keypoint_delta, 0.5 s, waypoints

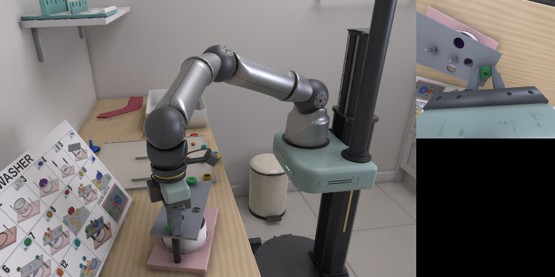R -84 451 539, 0 100 0, 37 0 -93, 26. Base. Camera 1372, -1 42 91, 100 3 0

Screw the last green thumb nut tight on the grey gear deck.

R500500501525500491475500507 B500500500
